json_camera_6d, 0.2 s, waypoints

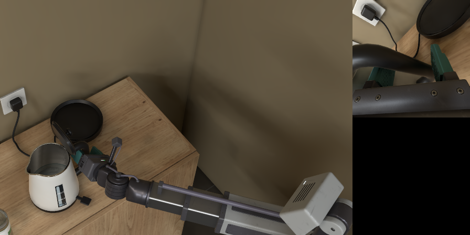R -289 112 1859, -62 -50 61, 68 6 73, 61. Camera 1695, 9 -59 -80
{"arm": {"position": [-0.289, 0.112, 1.859], "rotation": [0.403, -0.866, -0.295, 0.676, 0.064, 0.734], "gripper": 0.061}}

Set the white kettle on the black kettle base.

{"arm": {"position": [-0.290, 0.112, 1.859], "rotation": [0.421, -0.867, -0.264, 0.659, 0.092, 0.747], "gripper": 0.057}}
